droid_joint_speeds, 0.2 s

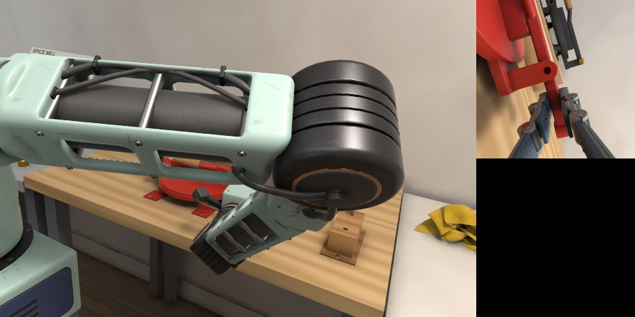R joints 73 83 40 122 -60 -60 -124, 587 -104 77, 98 19 0, 0 -3 100, 15. Torso joints 400. Base. Camera -116 -390 406, 84 41 -34, 46 -88 9

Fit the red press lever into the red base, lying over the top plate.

[0.02, -0.09, 0.04, 0.08, 0.06, 0.01, -0.01, 1.00, 0.001, 0.000, 0.000, 0.00]
